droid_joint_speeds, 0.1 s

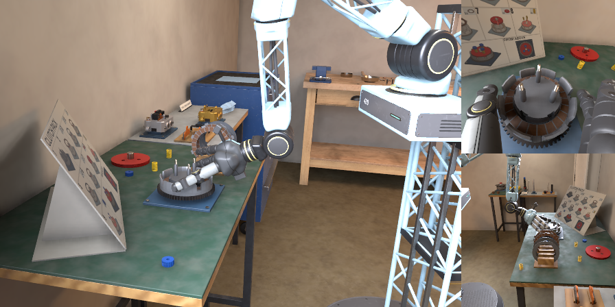R joints -19 57 -7 133 27 -69 101, 691 13 918, 85 -26 -46, -28 -96 1, 152, tips 0 -93 176, 30 119 162, 0 90 178, -30 119 162. Torso joints 629. Base. Camera 664 1191 1353, -7 -95 -30, -100 6 3

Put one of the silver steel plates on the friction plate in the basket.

[0.00, 0.00, 0.00, 0.00, 0.00, 0.00, 0.00, 0.00, 0.000, 0.000, 0.000, 0.000, 0.000, 0.000, 0.000, 0.000, 0.000, 0.000, 0.000, 0.000, 0.000, 0.000, 0.000, 0.00]
